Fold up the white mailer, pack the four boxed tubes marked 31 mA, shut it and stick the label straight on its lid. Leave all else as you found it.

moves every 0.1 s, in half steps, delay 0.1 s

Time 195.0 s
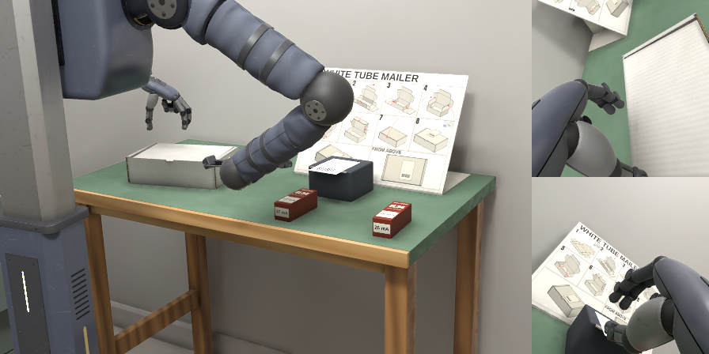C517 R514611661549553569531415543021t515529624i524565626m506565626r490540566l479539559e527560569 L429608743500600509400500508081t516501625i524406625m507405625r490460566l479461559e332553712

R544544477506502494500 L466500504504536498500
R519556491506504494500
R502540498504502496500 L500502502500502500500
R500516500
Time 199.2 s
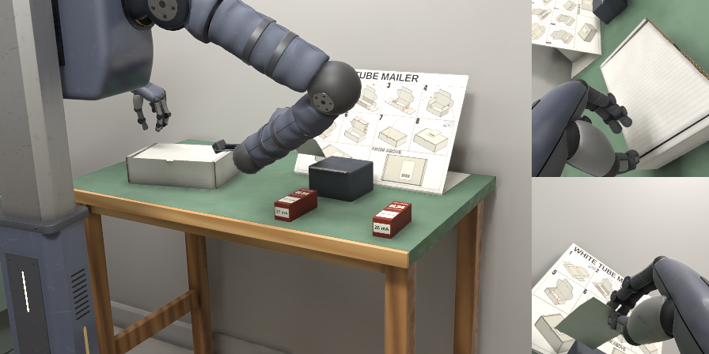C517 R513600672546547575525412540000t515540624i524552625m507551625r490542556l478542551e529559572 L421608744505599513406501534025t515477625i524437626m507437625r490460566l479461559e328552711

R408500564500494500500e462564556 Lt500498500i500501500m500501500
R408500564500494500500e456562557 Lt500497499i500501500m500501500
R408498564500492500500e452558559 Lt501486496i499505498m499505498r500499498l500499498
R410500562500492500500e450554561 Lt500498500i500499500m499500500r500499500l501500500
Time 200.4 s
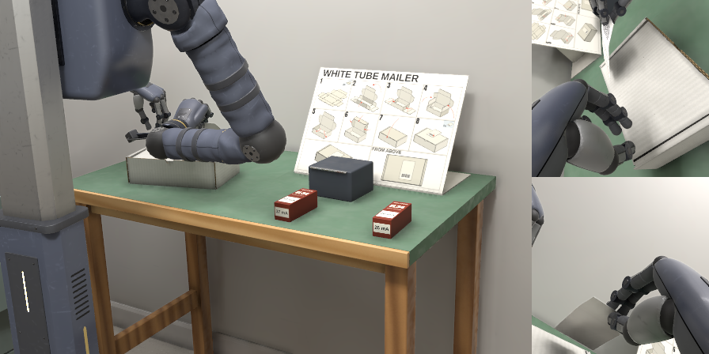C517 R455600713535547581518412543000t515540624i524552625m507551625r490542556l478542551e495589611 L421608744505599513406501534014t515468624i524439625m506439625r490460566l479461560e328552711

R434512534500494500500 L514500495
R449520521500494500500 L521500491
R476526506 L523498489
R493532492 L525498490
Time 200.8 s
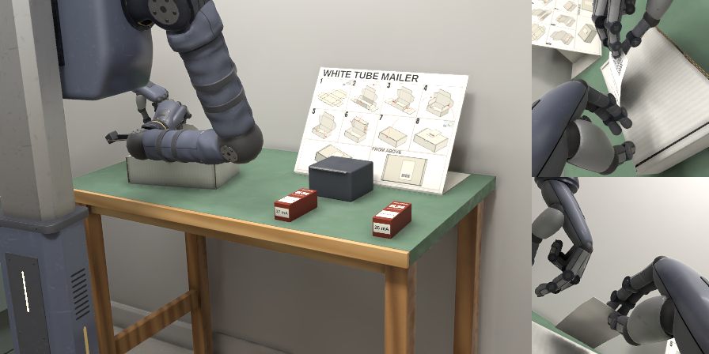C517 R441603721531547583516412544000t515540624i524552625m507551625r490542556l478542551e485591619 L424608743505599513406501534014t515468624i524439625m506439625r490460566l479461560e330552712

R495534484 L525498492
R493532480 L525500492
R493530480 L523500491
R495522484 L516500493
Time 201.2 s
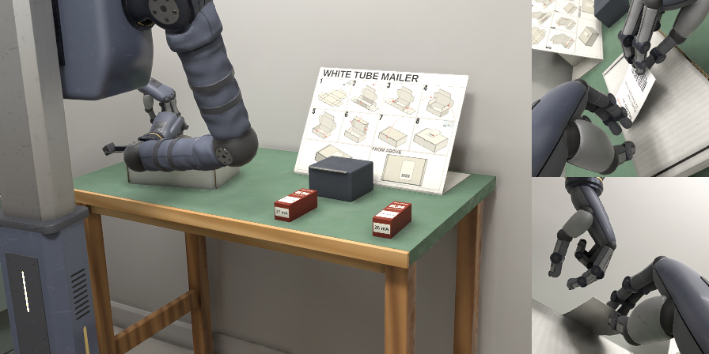C517 R439610717530547583516412544000t515540624i524552625m507551625r490542556l478542551e482593616 L429608741505599513406501534014t515468624i524439625m506439625r490460566l479461560e335554713

R499510492 L508500495
hold
hold
hold
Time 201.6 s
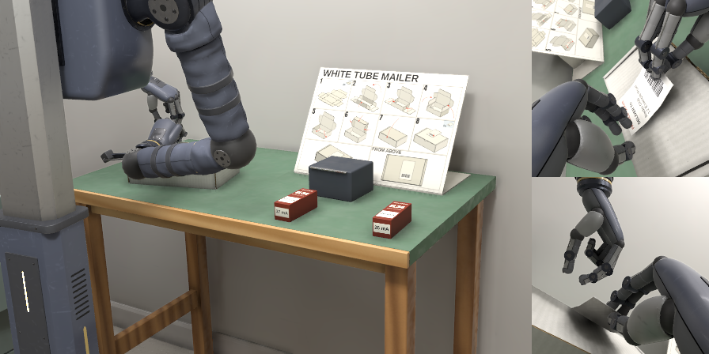C517 R439613716531547583516412544000t515540624i524552625m507551625r490542556l478542551e482593616 L431608740505599513406501534014t515468624i524439625m506439625r490460566l479461560e335554713

hold
R498500496 L529508490
R497500492 L557518480
L570530474
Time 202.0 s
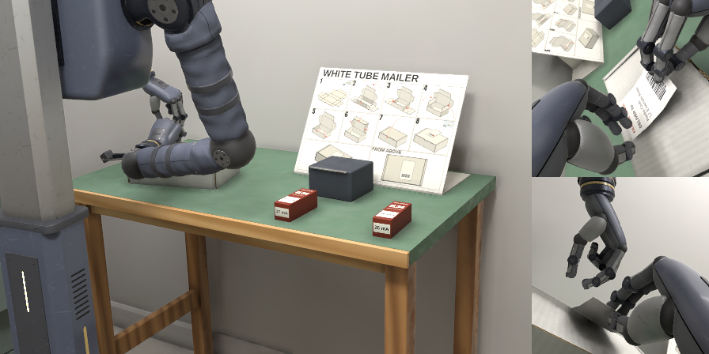C517 R438613715531547583516412544000t515540624i524552625m507551625r490542556l478542551e482593615 L437610738505599512406501534014t515468624i524439625m506439625r490460566l479461560e340556713

L564540478
R500502500 L539550484
R500504500 L512550495
R498504500 L500532500
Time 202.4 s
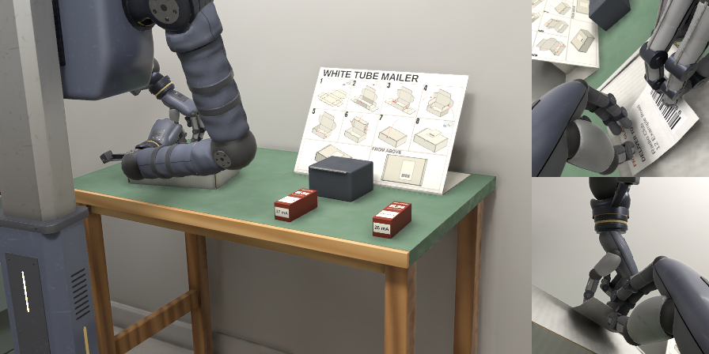C517 R439613715531547583516412544000t515540624i524552625m507551625r490542556l478542551e482593615 L446618735505599513406500534014t515468624i524439625m506439625r490460566l479461560e348560713

L498516500
R500500500 L498516500500500502500
Lt501497500m500501500
Lt501492498i500501500m500503499r500500498l500500498
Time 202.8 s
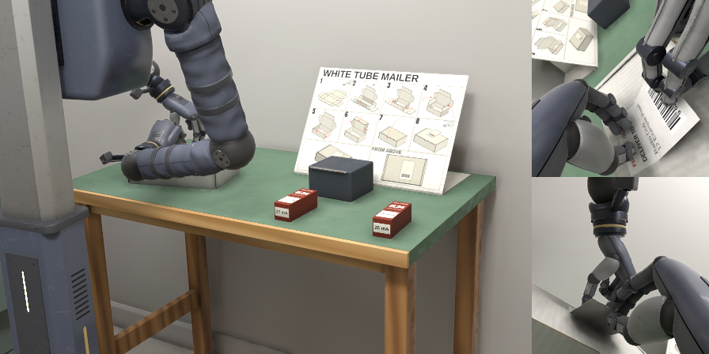C517 R438613715531547583516412544000t515539624i524551625m507551625r490542556l478542551e481593615 L446619734505599513406501534015t515469624i523440625m506439625r490460566l479461560e349561712

Rt500504499i499498500m499496498r500501500 Lt501489497i500502499m500504498r500500497l501500497
R500500498t500502500i500499500m500499500 Lt501491498m500503499
R498500496t500499500i500501500m500501500r500499500 Lt500497499i500501500m500501500r500500497l501499497
R498500496t500498500i500502500m500502500r500499500 Lt499509503i501496503m500496502r500500502l500500502
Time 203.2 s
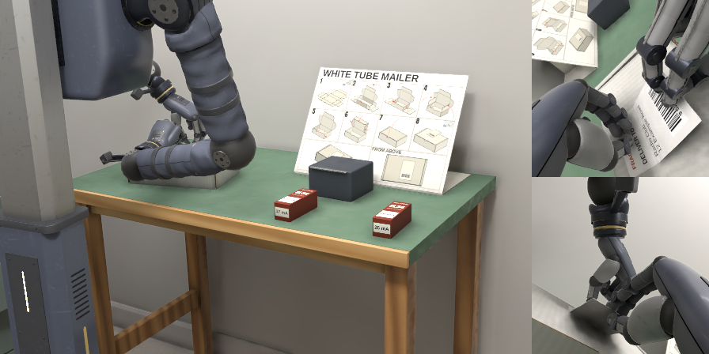C517 R438613714531547583516412544000t515538624i524552625m507552626r490542556l478542551e481593615 L447620734506599513406501534003t516459622i523442623m506442624r490460563l479461556e349561712

R496498496t500497500i500504500m500504500 Lt499511503r500500502l500500502
R496496494t500497500i500505500m500505500 Lt499511503i501494503l500501502
R495494490t500491499i500511500m500512500r500500503l500498504 Lt500509502r500500502l500500502
R493492486t500491499i500510500r500499504l500499503 Li501493502
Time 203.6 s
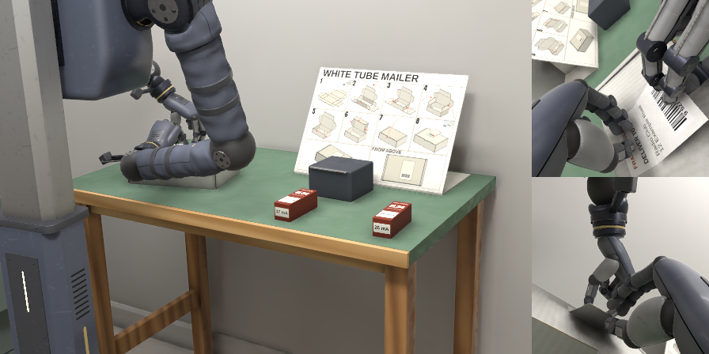C517 R438613714531547583516412544009t515532625i524556625m506556625r490542556l478542551e482593614 L447619734506599512406501534010t515465624i523442625m506439625r490460565l479461558e349561712

R493492486t499493498r500499508l501498506 Lt500508502i501492502l500500501
R495496490l500500503 Lt499507501
Rl500500503 Li501493501
Rr500500502l500500502
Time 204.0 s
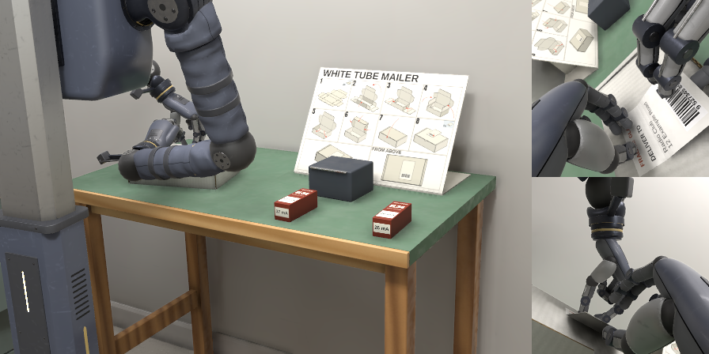C517 R437612712531546583516411544028t515522624i524565625m506565625r490541564l478540557e482594613 L446619734506599513406501534016t516469625i524439626m506438625r490460566l478461560e349561712

R500502502t500502500 L500502502500500500500
Lt498504501
R502500502t501503500l501500501
Lt499498500i500498501
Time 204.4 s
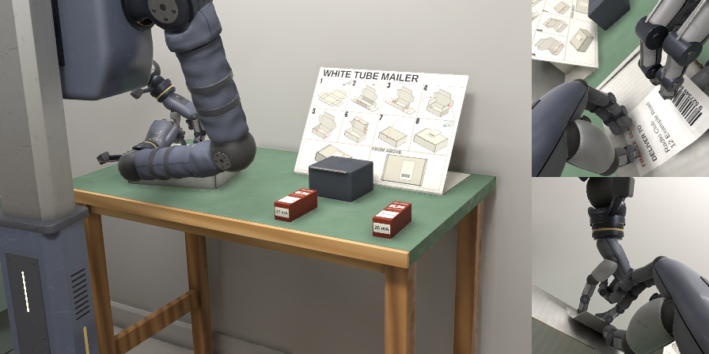C517 R437612712531547583516412544026t514524624i524565625m506565625r490540566l478540559e482594613 L447619734506599512406501534021t515473625i524435626m506438625r490460566l478461560e349561712

Rt501502500l500499501 Lt499497499
Lt500496499i500500501
Rt501501501
R498498496t501501501 Lt501498500i499500500
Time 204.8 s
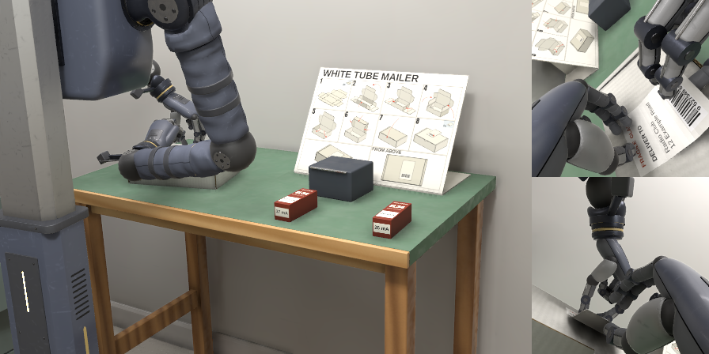C517 R438612712531547583516412544024t515526624i524565625m506565625r490540566l478539560e482594613 L447619734506599512406502534017t514469624i524436627m506438625r490460566l478461560e349561712

R495494486 Li499500500
R491492477 Li500501499
R488488471
R492488475t500502500
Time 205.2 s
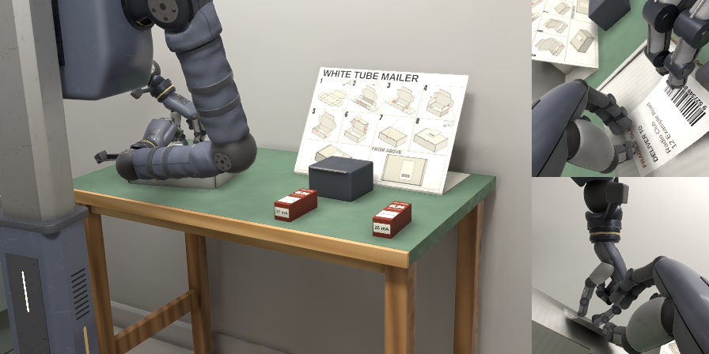C517 R436611709531547583516412544024t516527625i524565625m506565625r490540566l478539560e482594612 L447619734506599512406502534016t515468625i524437626m506438625r490460566l478461560e349561712

R497494488 Li500502500
hold
Rt499500500
Li500502499
R510498499 L496500502
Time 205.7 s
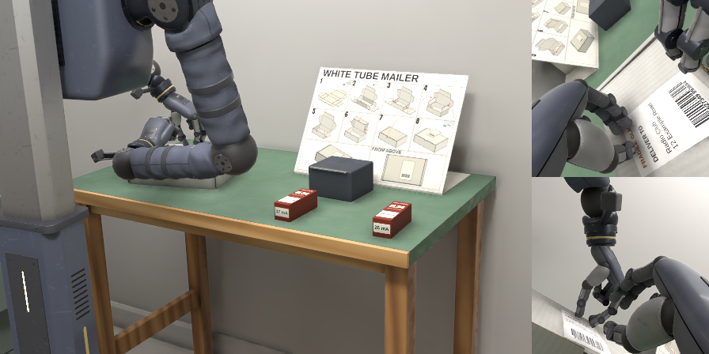C517 R436610706531547583516412544022t515528625i524565625m506565625r490540566l478539560e482594609 L447619734506599512406502534015t515468625i524437626m506438625r490460566l478461560e349561712

R539494492498500500500 L494496500500498502500i499502499
R565490486492500503500 L492492496502498502500
R581486485479500509500e574478469 L489498487502498502500i500499500
R585484485469500510500e580470469 L487508485
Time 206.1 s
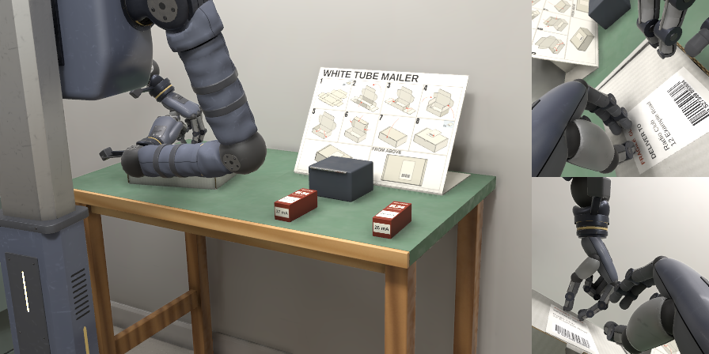C517 R443609705530549582517413546022t515528625i524565625m506565625r490540566l478539560e489593606 L446618734505599513406501533014t515468625i523440625m506438625r490460566l478461560e348561712

R585482485463498512500e578464469 L489518491
R585482485463498514500e576460471 L496520500
R585482487463500514500e574454477 L496520500
R587484489463500512500e571450484 L496512498i500500501
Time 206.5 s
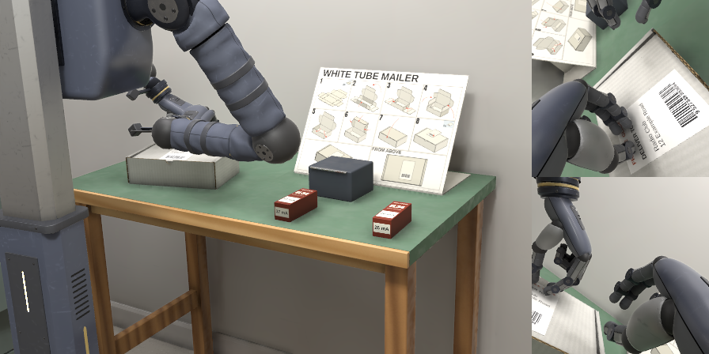C517 R461606701524570567524429566022t515528625i524565625m506565625r490540566l478539560e506585599 L444619732505599513405501532014t515468624i524439625m506438625r490460566l478461560e346561711

R583488491463500512500e569446488 L493492490
R577488493463500514500e564442496 L490478475
R565486492463500514500e556442504 L487482455
R547488491469500512500e542452505 L485504449
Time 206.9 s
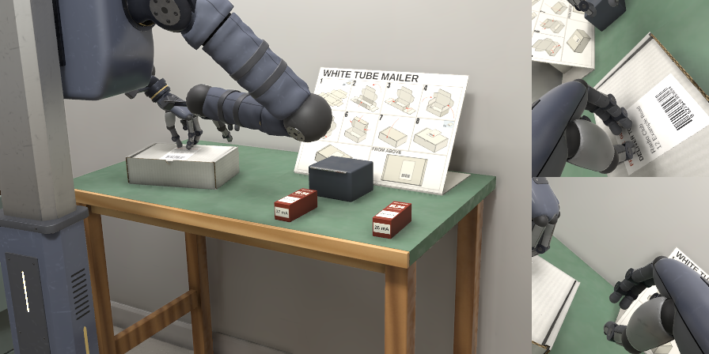C517 R479603698517588545529452583022t515528625i524565625m506565625r490540566l478539560e520574597 L443617730504599513405500533015t515468625i523439626m506438625r490460566l478461560e344561712

R524494494484500507500 L490526467
L494532494
L496524504
L492522505
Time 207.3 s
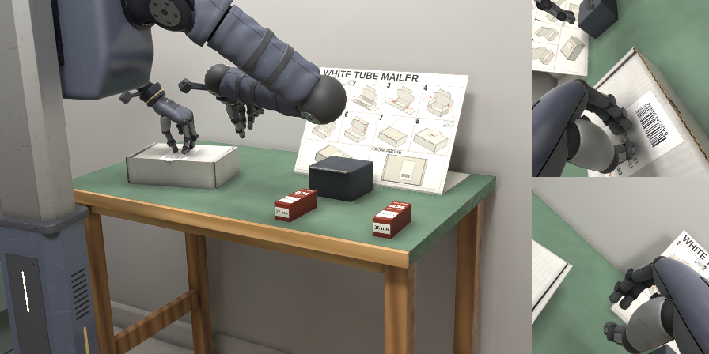C517 R485602696512594533531465588022t515528625i524565625m506565625r490540566l478539560e526567598 L441619723506599513406501533014t515468625i523440625m506438625r490460566l478461560e340562709

hold
L494514502i501498500
L494492494
L491478477
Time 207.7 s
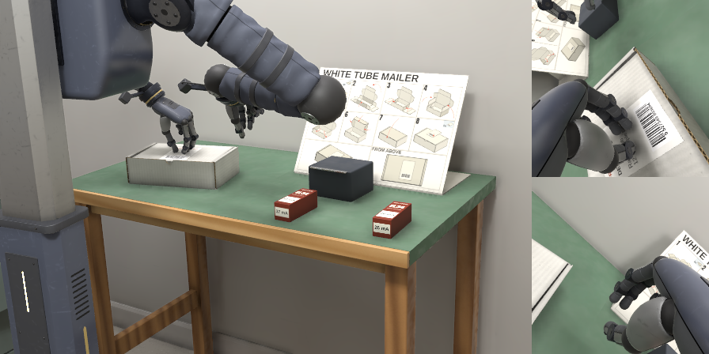C517 R485602696512594533531465588022t515528625i524565625m506565625r490540566l478539560e526568598 L441619723505599513405501533014t515467624i524439625m506438625r490460566l478461560e340562709

L491482457
R498498498 L487504449
L490524469i499501500
L492532494
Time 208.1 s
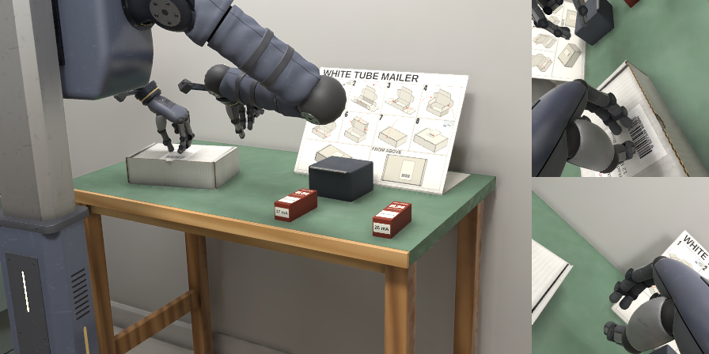C517 R485602696511594533531465588022t515528625i524565625m506565625r490540566l478539560e526568598 L439618715505599513405500533015t515467625i524438625m506438625r490460566l478461560e337562708

L494524504
L492522505
hold
Li501500501
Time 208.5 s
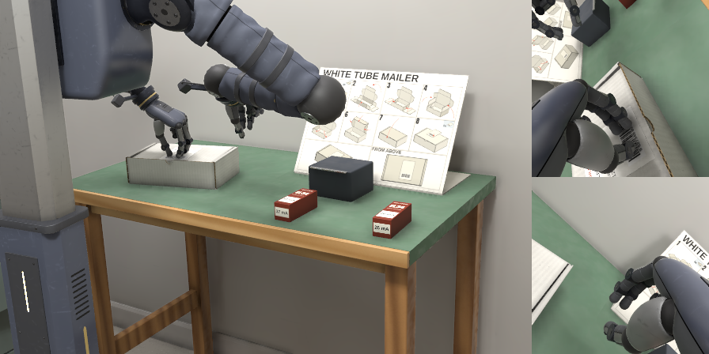C517 R485602696512594533531465588022t515528625i524565625m506565625r490540566l478539560e526567598 L438620714506599513405501533014t515467624i523439625m506438625r490460566l478461560e336563707

Lt500501500
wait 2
Li500498501
Lt499500500
hold
R502502506
hold
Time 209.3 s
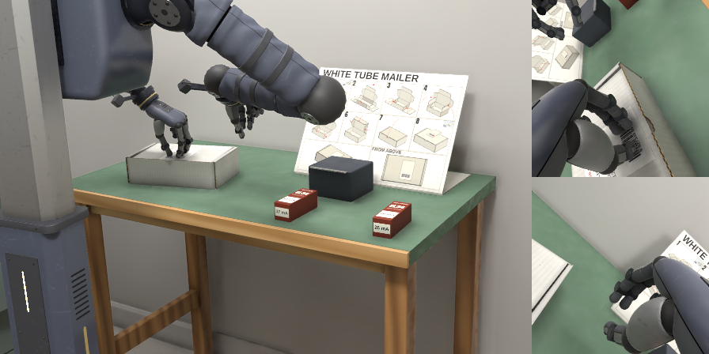C517 R485602696512594533531465588022t515528625i524565625m506565625r490540566l478539560e526568598 L438620714506599513405502533014t515468624i524440625m506438625r490460566l478461560e336563707

Lt499500500
Li501497500
R500502504
Rt500494500i500507501m500507500 L492510503t499508500i500490500m500493500
Rt500485500i500515501m500515500 L494482504t499519500i501480500m500485500
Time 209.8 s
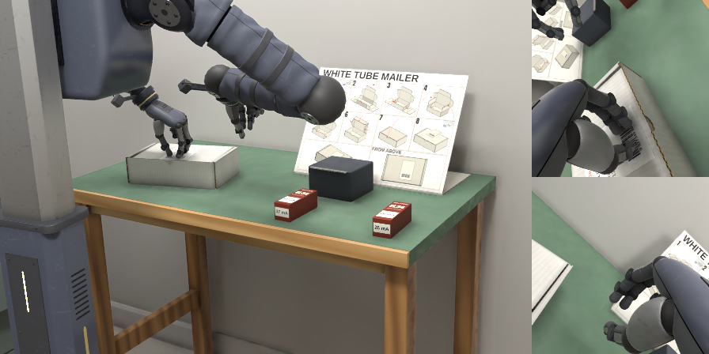C517 R485602696512594533531465588025t515527625i524566625m506567625r490540566l478539560e526568598 L438620714505599513405501532017t515468624i524437625m506437625r490460566l478461560e336563707

Rt500482500i500518500m500518500 L494450504500496502500t499530499i501472499m500479500
L490424507498482500500t500519500i500481500
L471424512496470500500t501507500i499495500
L448442525494466500500i499503501
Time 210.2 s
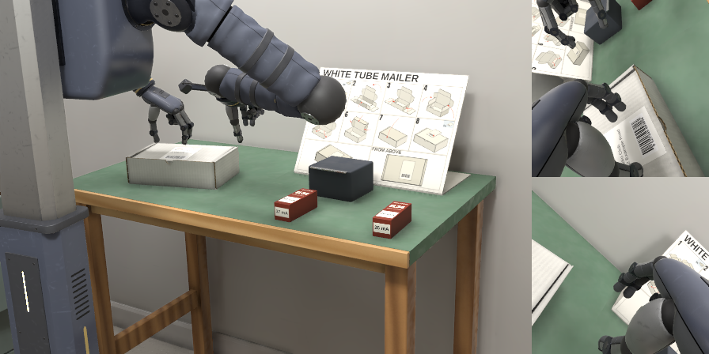C517 R485602697511594533531465589058t515510625i524583625m506584626r490540566l478539560e526568598 L436609715504599512403501524065t514493624i524411625m506417626r490460566l478461560e333560708

L430462536492466499500t500497500
L417480541492466499500i500502500
L415488541494466500500t500499500
L415490539494464502500
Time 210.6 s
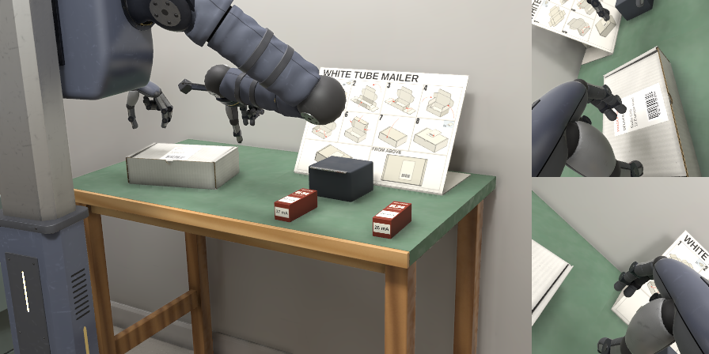C517 R485602697511594533531465589060t515509625i524584625m506585626r490540566l478539560e526568598 L420601723502600508400502499061t515491624i524415625m506416625r490460566l478461560e319552705

L419490539494464502500
L423492537494466500500
L430492536494466500500
L438494532494464500500
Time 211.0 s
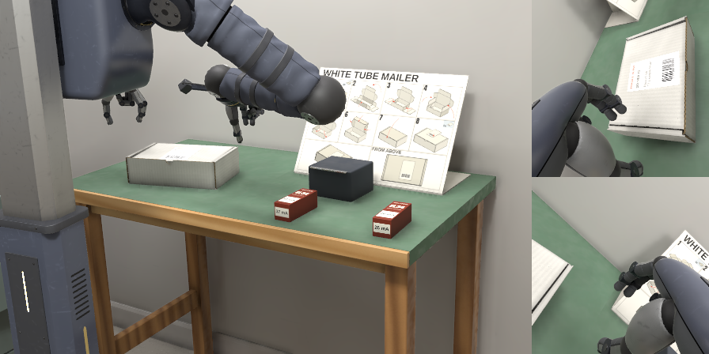C517 R485602697511594533531465588060t515509625i524584625m506585626r490540566l478539560e526568598 L401599732500600503405501469060t515491624i524416625m506416625r490460566l478461560e303541698

L452496523494470500500
L477498511496484500500
L496498502
hold
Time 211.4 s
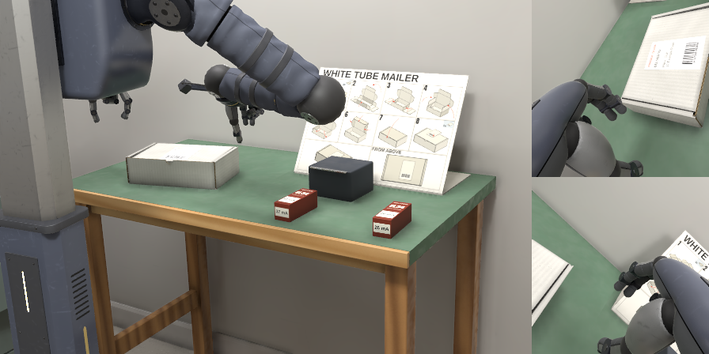C517 R485602697512594533531465588060t515509625i524584625m506585626r490540566l478539560e526568598 L395598735500600500410500456060t515491624i524416625m506416625r490460566l478461560e300537695

L500500500
hold
hold
R498498498
R498498496
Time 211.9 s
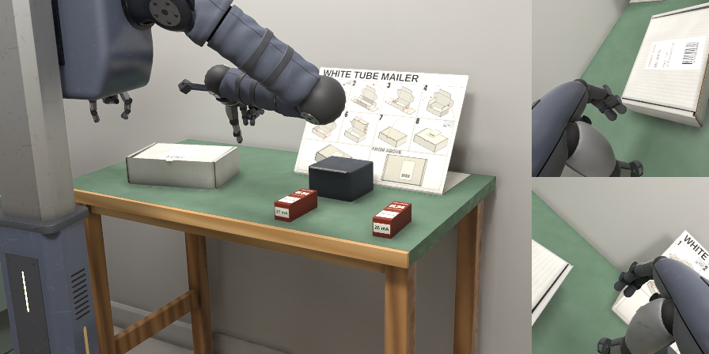C517 R485602697512594533531465588060t515509625i524584625m506585626r490540566l478539560e526568598 L395598735500600500410500456060t515491624i524416625m506416625r490460566l478461560e300537695

hold
hold
hold
hold
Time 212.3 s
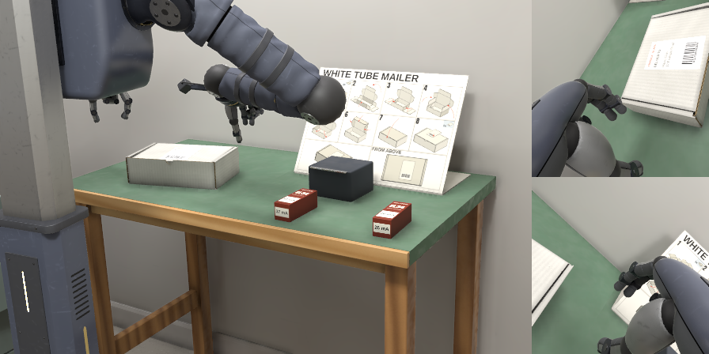C517 R485602696511594533531465588060t515509625i524584625m506585626r490540566l478539560e526568598 L395598735500600500410500456060t515491624i524416625m506416625r490460566l478461560e300537695

hold
hold
hold
hold
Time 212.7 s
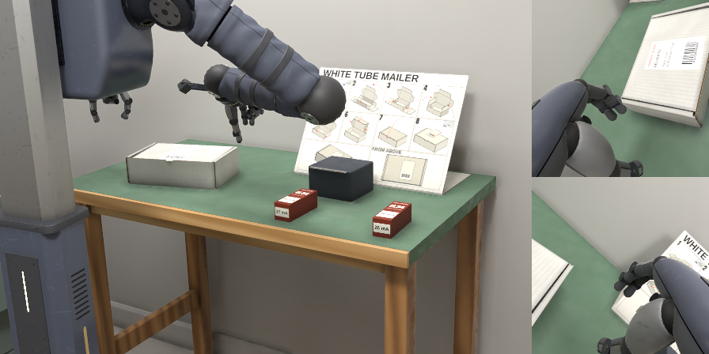C517 R485602696511594533531465588060t515509625i524584625m506585626r490540566l478539560e526568598 L395598735500600500410500456060t515491624i524416625m506416625r490460566l478461560e300537695

hold
hold
hold
hold
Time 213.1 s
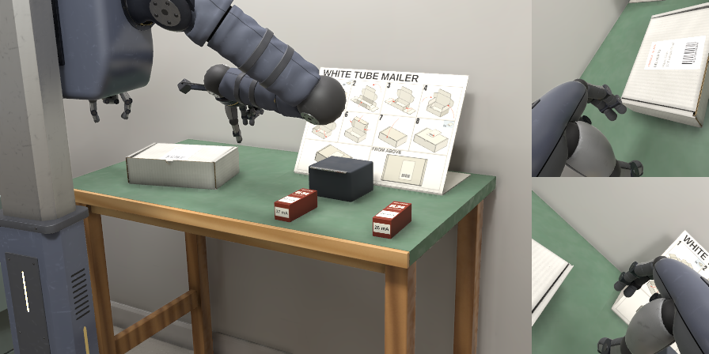C517 R485602696512594533531465588060t515509625i524584625m506585626r490540566l478539560e526568598 L395598735500600500410500456060t515491624i524416625m506416625r490460566l478461560e300537695

done
